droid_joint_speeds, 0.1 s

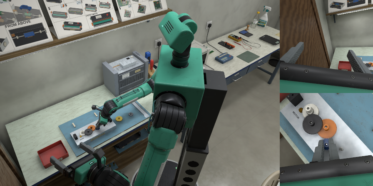R joints 15 22 -49 99 8 -68 -143, 536 -90 85, 48 12 -87, 25 -97 1, 12. L joints 11 27 63 134 92 -93 141, 397 466 623, 89 -45 -7, -44 -82 -38, 110. Torso joints 831. Base. Camera 101 849 1278, 11 -74 -66, -99 -17 2

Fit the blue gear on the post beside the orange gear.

[-0.01, 0.00, -0.01, -0.05, -0.01, 0.05, 0.00, 1.00, 0.00, 0.00, 0.00, 0.00, 0.00, 0.00, 0.00, 0.00, 0.000, 0.000, 0.000, 0.00]
